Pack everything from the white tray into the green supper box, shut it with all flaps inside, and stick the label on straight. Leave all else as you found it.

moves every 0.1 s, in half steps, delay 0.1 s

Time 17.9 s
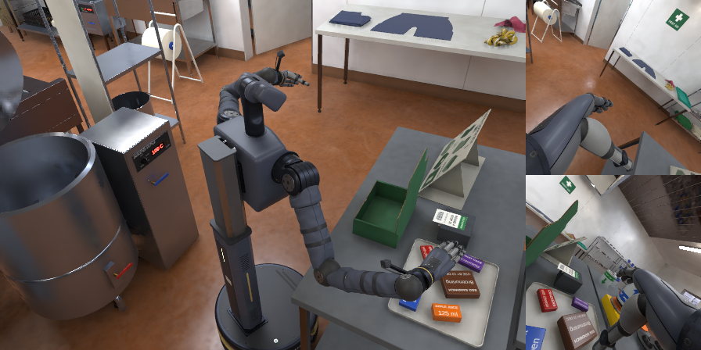C539 R621766457552577536556437553096t515478617i521617618m504618619r487618615l472613596e533783468 L532711680588546510521481404096t515512623i521394624m504394625r487393622l472396602e445729694

R535520514477474511500t500492495i500499500m500499500r500500501
R533520515477474511500t500498499r500499501
R535520516477474511500t500507502i500497501m500499500
R535520516477472511500t501523508i500489504m500494502r500499500
R535520516478474509500t500499500i500501500m500500501
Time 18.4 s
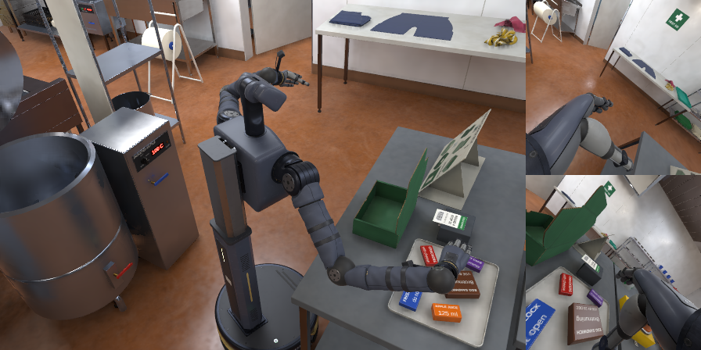C539 R630773461534589529545457578096t515477617i521613619m504614620r487615617l472612597e543770460 L532711680588546510521481404096t515512623i521394624m504394625r487393622l472396602e445729694

R535522516478474509500t500499500i500501500m500501500
R535522516477474511500t500490496i500506497
R535520516475474511500t500497499i500502499
R534522518476474509500i500502499
R533532515480474510500t500499500
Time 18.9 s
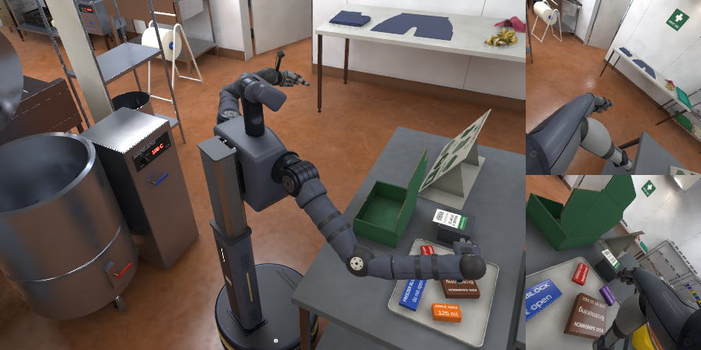C539 R639779465517597515525481595096t515481619i521613620m504614621r487615617l472612597e557755457 L532711680588546510521481404096t515512623i521394624m504394625r487393622l472396602e445729694

R528560512482478509500
R520578509485484506500
R511572506
R504548501498498499500
R500522500
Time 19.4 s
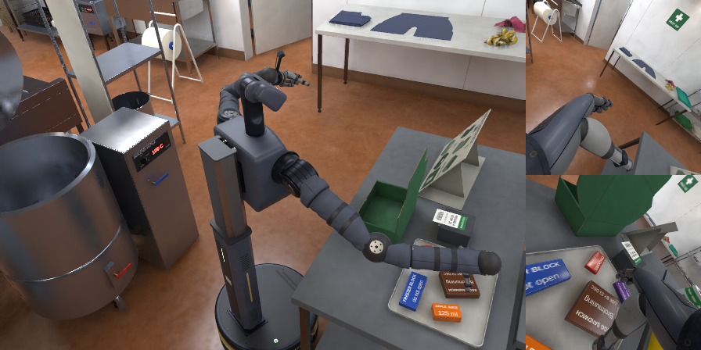C539 R645795468509600503509496600096t515480619i521614619m504614620r487615617l472612597e569749464 L532711680588546510521481404096t515512623i521394624m504394625r487393622l472396602e445729694

R497506501
hold
hold
R504518501
R506536502
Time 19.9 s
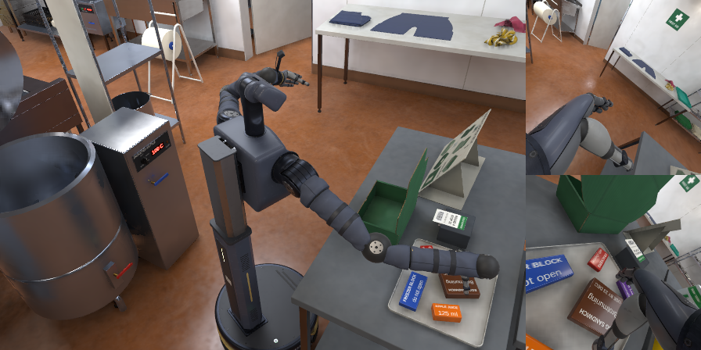C539 R645798468509600503508496600096t515480619i521614619m504614620r487615617l472612597e568750464 L532711680588546510521481404096t515512623i521394624m504394625r487393622l472396602e445729694

R506544502
R504542501
R502534501
R500524500
R500512500
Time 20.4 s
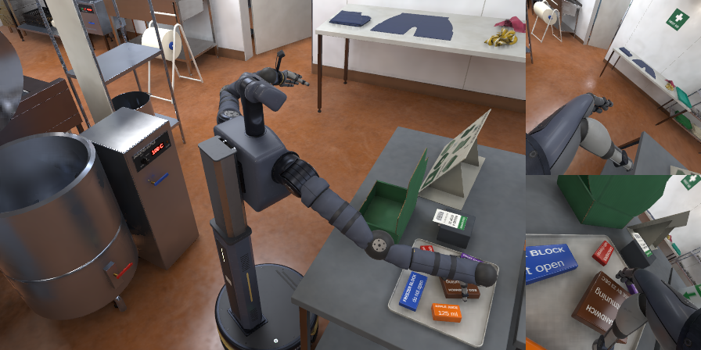C539 R646808468509600503508496600096t515480619i521614619m504614620r487615617l472612597e572752469 L532711680588546510521481404096t515512623i521394624m504394625r487393622l472396602e445729694

hold
hold
Rt500505502i500497502m500497502r500496502l500497502
Rt500506503i500496503m500496503r500495503l500496503
Rm500496503l500496503
Rt500503502i500495503m500495503r500496503l500495503
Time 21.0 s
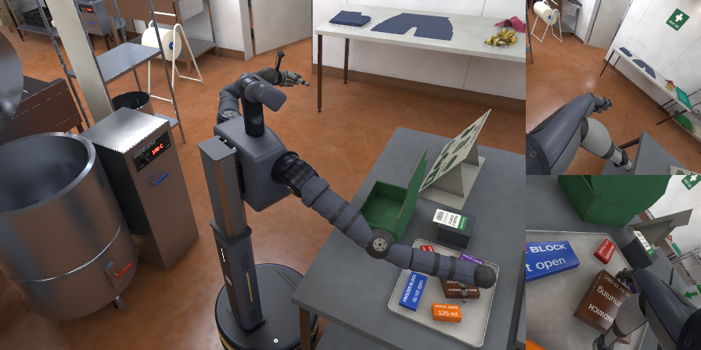C539 R646810468509600503508496600096t515483620i521612621m504612622r488612619l472610599e572752470 L532711680588546510521481404096t515512623i521394624m504394625r487393622l472396602e445729694

Rt500503502i500493503m500495502r500495502l500494504
Rm500495502r500495501
R500500500t500505502i500499501m500495501r500494500
Rt500501500m500495500r500494500l500498501
Rm500496500r500494500l500497502
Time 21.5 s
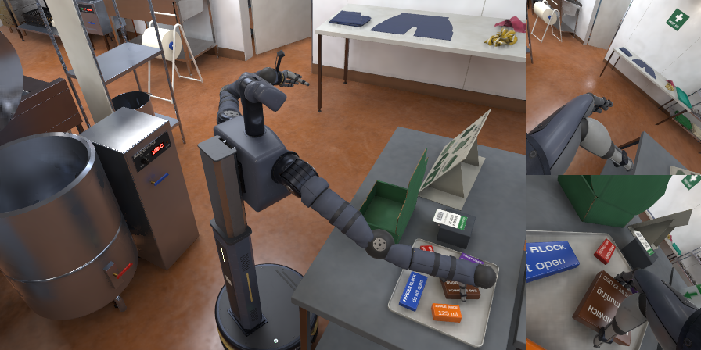C539 R646810468509600503508496600096t515487623i521606624m504605625r488604621l472603603e572752470 L532711680588546510521481404096t515512623i521394624m504394625r487393622l472396602e445729694

Rt500502501i500499501m500501500r500499501
Rt500510503i500496501m500500501r500498501
Rt500517505i500494502m500498500
Rt500521505i500492502m500495500r500498500
hold
Rt500517504r500497501
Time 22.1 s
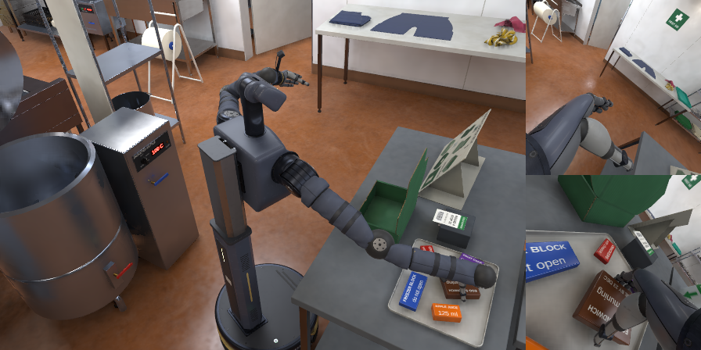C539 R646810468509600503508497600096t515489624i521605624m504603625r487603621l472600605e572752469 L532711680588546510521481404096t515512623i521394624m504394625r487393622l472396602e445729694

R499502502500500500500i500492503m500495501r500495501
hold
Rr501496501
R500498500
R500482500
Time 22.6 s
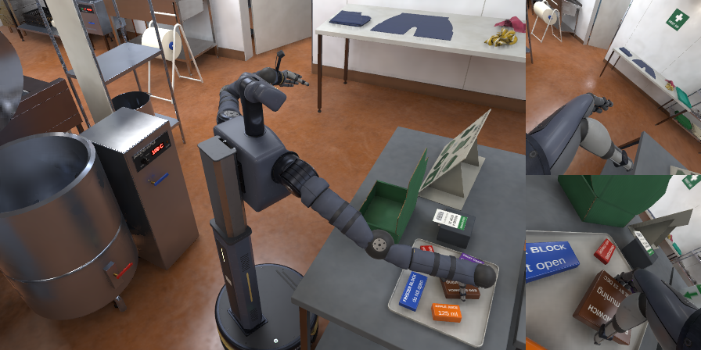C539 R646810468509600503508497600096t515489624i521606624m504603626r487603622l472600605e572752469 L532711680588546510521481404096t515512623i521394624m504394625r487393622l472396602e445729694

R500460500
R501430498
R498408499
R489400501501502503500t498515503r500497501
R476406502502504505500
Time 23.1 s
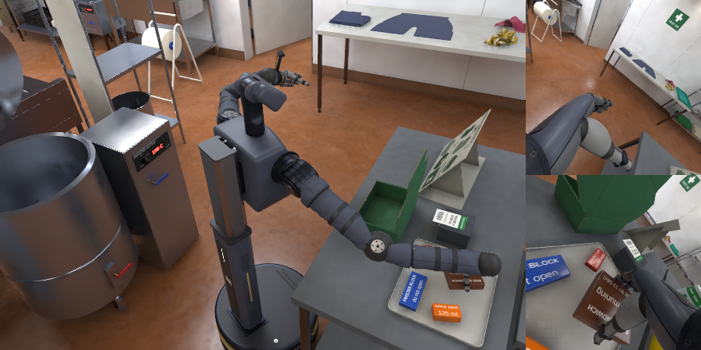C539 R646793468509600502509497600096t516490624i521606624m504603626r488603622l472600605e570749465 L532711680588546510521481404096t515512623i521394624m504394625r487393622l472396602e445729694

R457432502502508507500
R438458502503510510500
R425476502504512512500
R413488502504516514500e430546476
R402498502503518516500e416538469
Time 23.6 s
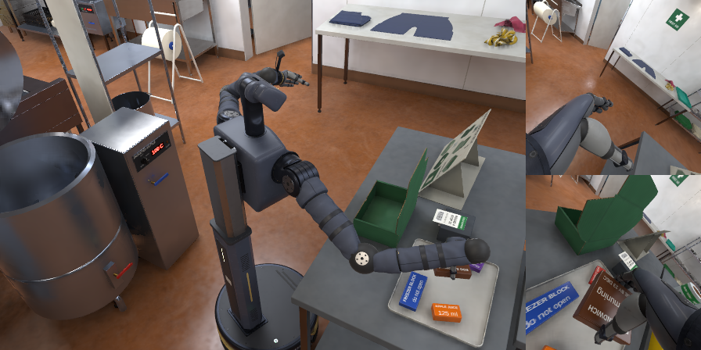C539 R630779469501600504518495598096t514490624i521606624m504603626r487603622l472600605e558752456 L532711680588546510521481404096t515512623i521394624m504394625r487393622l472396602e445729694

R397500505503516516500e405522463
R396500509504516514500e400510464
R397500516504514512500t501514503m500495500e400508472
R399500523503512510500e405522488
R401502530502512507500e410536505
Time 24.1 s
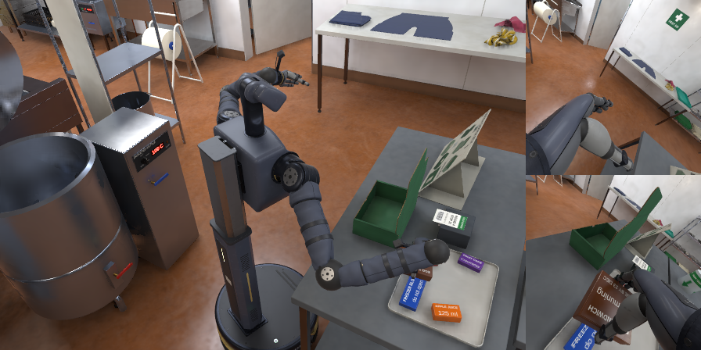C539 R602779472491599507533496594096t515490624i521605624m504603626r488603622l472600605e531758447 L532711680588546510521481404096t515512623i521394624m504394625r487393622l472396602e445729694

R400502538501510503500e410538516
R403500543500508500500
R410500554501508498500
R422502568499506496500
R440502581498506493500
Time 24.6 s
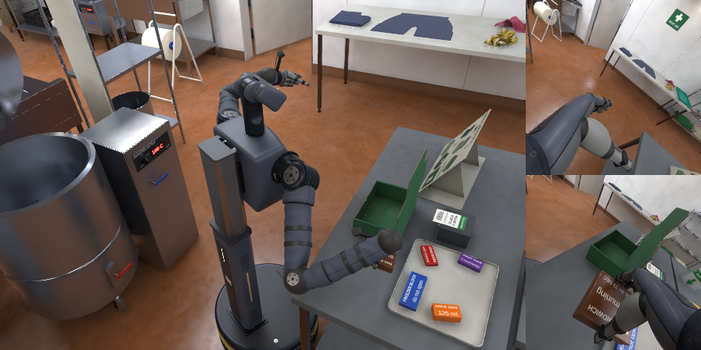C539 R575779484492599507542497591096t516490624i521605624m504603626r488603622l472600605e506767452 L532711680588546510521481404096t515512623i521394624m504394625r487393622l472396602e445729694

R472502594498506493500
R504502601499506496500
R530502597499504496500t498514503r500498500
R547500592500504494500
R556500591500504494500
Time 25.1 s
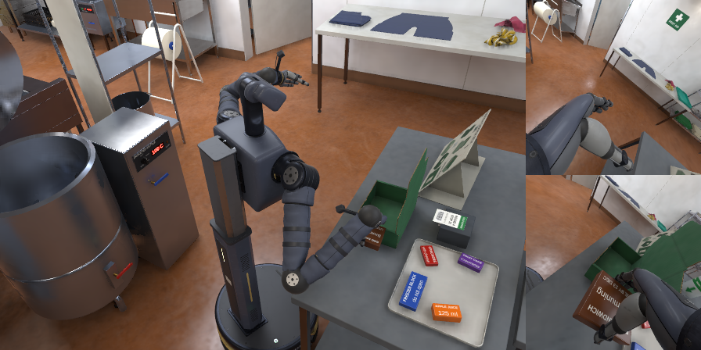C539 R574779510498600504546498589096t515490624i521605624m504603626r487603622l472600605e504772456 L532711680588546510521481404096t515512623i521394624m504394625r487393622l472396602e445729694

R558500590498504493500
R556498591498504493500
R556498591498504493500
R558500590
R560500590500504494500e614474531
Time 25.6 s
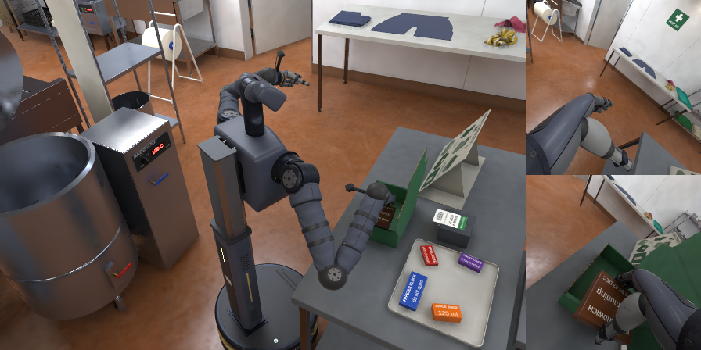C539 R590780535502600501549498587096t514490624i521605624m504603626r487603622l472600605e533768454 L532711680588546510521481404096t515512623i521394624m504394625r487393622l472396602e445729694

R560500590498504493500t501514503i499492502r501497501e610480544
R558498590498504493500e602482554
R557500585498504493500e586500570
R554500578500504494500
R540498562500504494500
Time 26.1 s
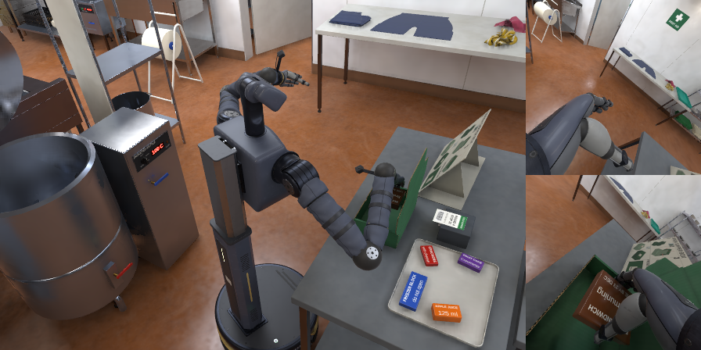C539 R605780559507600499552498585096t516490624i520605624m504603626r488603622l472600605e563762467 L532711680588546510521481404096t515512623i521394624m504394625r487393622l472396602e445729694

R526498541499502496500
R513498517
R505498504t498513503m501494501
hold
hold
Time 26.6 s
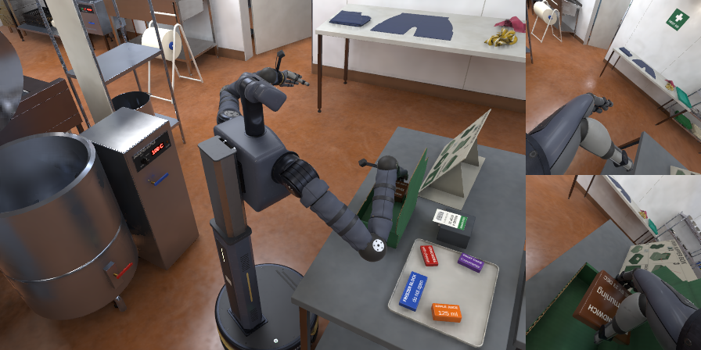C539 R610780566509600498553497585096t515490624i520604624m504603626r488603622l472600605e570766478 L532711680588546510521481404096t515512623i521394624m504394625r487393622l472396602e445729694

R506518500
R512540502
R509560503
R504574501
R500580500
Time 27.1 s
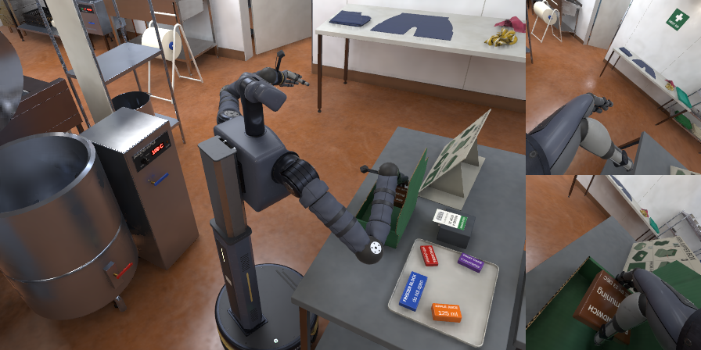C539 R612790567509600498553497585096t515489623i521604624m504603626r488603622l472600605e567768477 L532711680588546510521481404096t515512623i521394624m504394625r487393622l472396602e445729694

R500576500t500515503i500493502r500498500
R500562500
R498544499
R498530499
R500522500
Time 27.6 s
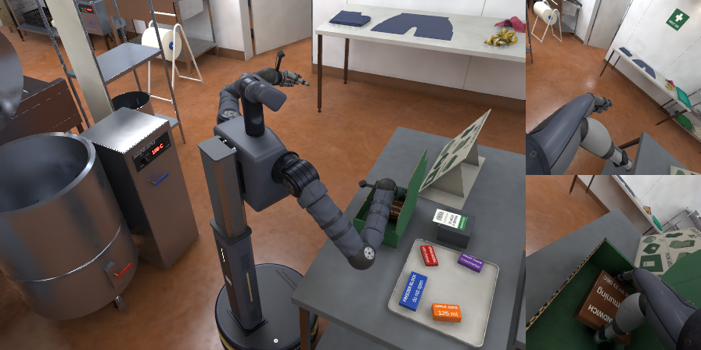C539 R612808566509600498553497585096t515491624i521605624m504603626r488603622l472600605e561774476 L532711680588546510521481404096t515512623i521394624m504394625r487393622l472396602e445729694

R500512500t500513503m499494501r500497501
hold
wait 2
R500502500t500510503i500495502m500496501r500498500
Rt500503501i500498501m500499500r500499500
Rt500499500i500501500m500501500r500501500l500501500
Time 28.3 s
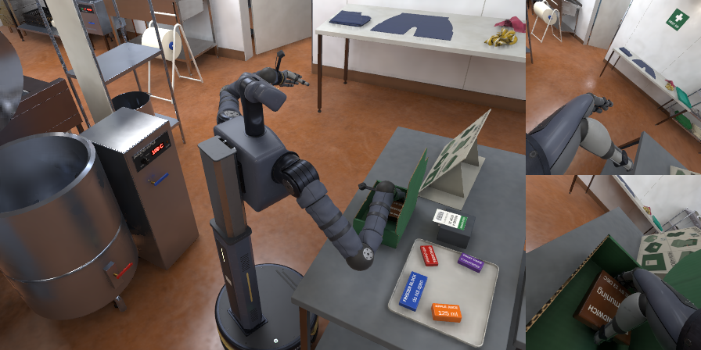C539 R612810567510600499553496585096t515489623i521605624m504602626r488603622l472600605e559775476 L532711680588546510521481404096t515512623i521394624m504394625r487393622l472396602e445729694

Rt500499500i500502499m500502500r500502500l500502499
Rt500499500i500506497m500503499r500504500l500503499
Rt500499500i500503498m500504499r500504499
Ri500503498m500502499
Rt500499500i500503497
Ri500504496
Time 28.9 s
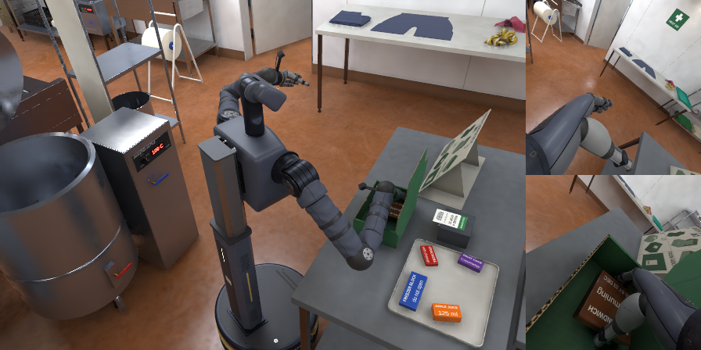C539 R612810567509600498553496585096t515486622i520608623m503607625r487607621l472601604e559775476 L532711680588546510521481404096t515512623i521394624m504394625r487393622l472396602e445729694

Rr500501500l500503498
R500496500t500499499i501500500m500501499
R500484500i501497503m500502499
R500468500t500500499l500503498
R500442500t500501501i500498502
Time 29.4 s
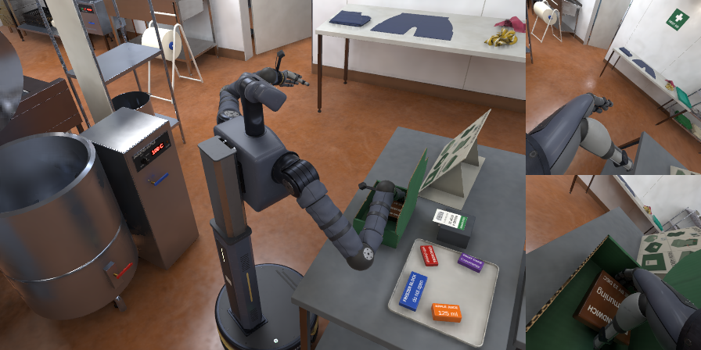C539 R612809567509600498553497585096t515484621i521610621m503607624r487609621l473601604e560774476 L532711680588546510521481404096t515512623i521394624m504394625r487393622l472396602e445729694

R499418497
R494408487
R484414473501498503500
R466446446502500505500e483460444
R449480421504500508500e441478425
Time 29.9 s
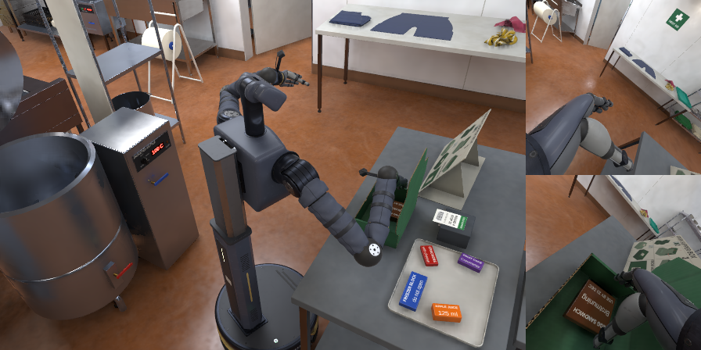C539 R610788564509600499553496585096t515485622i521608623m503608624r487609621l473601604e565766473 L532711680588546510521481404096t515512623i521394624m504394625r487393622l472396602e445729694

R441496412504500508500e415500428
R442502410504500508500e401510438
R443504413504500508500e390516452
R444504411501500509500e383520464
R443502407501500509500
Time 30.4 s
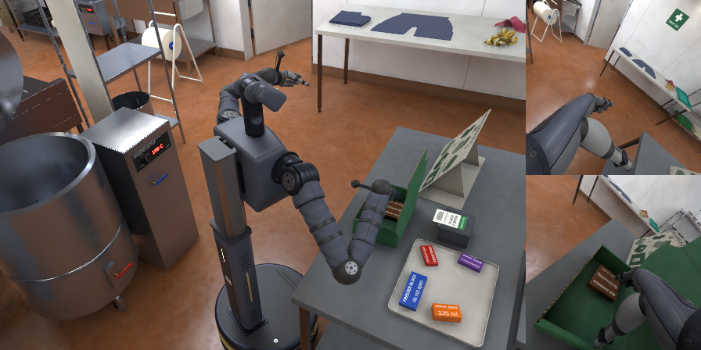C539 R595785541503600504553495585096t515485622i521608623m503608624r487609621l473601604e541766456 L532711680588546510521481404096t515512623i521394624m504394625r487393622l472396602e445729694

R441502406504500508500
R441504406504500508500
R441504406501500509500
R444504405501502509500
R450504405503508510500
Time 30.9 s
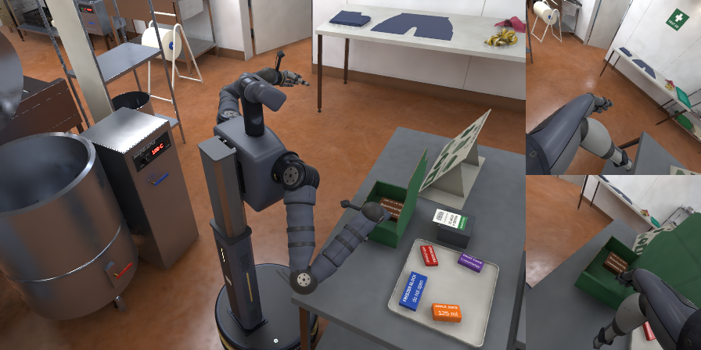C539 R578785516496600507553496585096t515485622i521608623m503608624r487609621l473601604e507770453 L532711680588546510521481404096t515512623i521394624m504394625r487393622l472396602e445729694

R462504402504518508500e418508529
R476504403502526507500e440522539
R495504422500532506500e466516526
R515504444499536504500
R528504461497538501500r500501499
